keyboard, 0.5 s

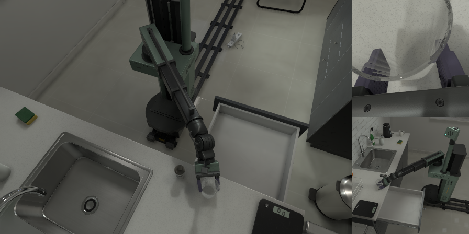R 72 911 199, 6 53 -85, -100 0 -7, 61. Camera 1872, -6 86 51, 100 7 0

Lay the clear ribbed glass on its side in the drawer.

> a1 r44 x10
